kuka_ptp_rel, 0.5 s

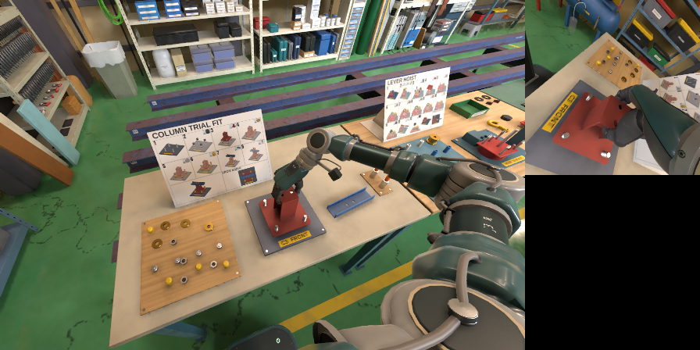R joints 55 66 -70 96 110 -67 -71, 458 -239 994, -3 -3 -100, 0 100 -2, 27, tips 15 24 123, 23 71 124, 6 60 123, -10 43 56, -22 42 51. Torso joints 839. Base. Head -20 49. Camera 128 -33 1557, 61 -22 -76, -34 -94 0

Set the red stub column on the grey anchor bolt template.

PTP_REL {A1 -0.56, A2 -0.50, A3 -0.16, A4 -0.83, A5 -0.14, A6 0.39, A7 -0.64}
GRIP(25.3)
SET_thumb({thumb_x -3.1, thumb_y -31.4, thumb_z 9.8})
SET_index({index_x 1.4, index_y 13.4, index_z 2.5})
SET_middle({middle_x 1.6, middle_y 13.4, middle_z 6.2})
